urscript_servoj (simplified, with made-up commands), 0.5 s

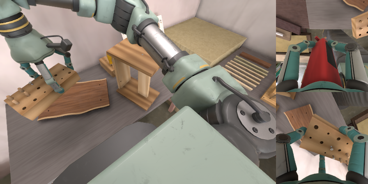R joints 100 8 -73 91 -132 139 99, 451 20 1248, 0 -1 -100, -41 91 -1, 95, tips 0 -51 147, 48 29 147, -51 30 147. L joints 143 52 -108 108 -102 132 -53, 377 289 1362, 2 1 -100, 51 -86 0, 39, tips 0 24 145, 19 -17 146, -31 -9 146. Torso joints 497. Base. Head -36 54. Camera 86 -41 1523, 47 -35 -81, -59 -81 0
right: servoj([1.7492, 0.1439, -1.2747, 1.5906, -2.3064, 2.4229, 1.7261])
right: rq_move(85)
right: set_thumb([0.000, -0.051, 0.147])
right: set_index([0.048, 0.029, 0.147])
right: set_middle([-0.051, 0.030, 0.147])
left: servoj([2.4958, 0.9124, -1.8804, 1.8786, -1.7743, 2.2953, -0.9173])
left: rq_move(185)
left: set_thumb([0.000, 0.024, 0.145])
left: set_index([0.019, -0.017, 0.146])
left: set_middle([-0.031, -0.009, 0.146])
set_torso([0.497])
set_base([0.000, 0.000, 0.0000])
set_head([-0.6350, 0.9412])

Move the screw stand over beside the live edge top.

right: servoj([1.6671, -0.0624, -1.2781, 1.4870, -2.3837, 2.3676, 2.1650])
right: rq_move(112)
right: set_thumb([0.000, -0.039, 0.146])
right: set_index([0.005, 0.018, 0.137])
right: set_middle([-0.008, 0.019, 0.138])
left: servoj([2.4947, 0.9087, -1.8776, 1.8787, -1.7720, 2.2946, -0.9127])
left: rq_move(212)
left: set_thumb([0.000, -0.008, 0.125])
left: set_index([-0.020, 0.007, 0.113])
left: set_middle([0.015, 0.011, 0.115])
set_torso([0.498])
set_base([0.000, 0.000, 0.0001])
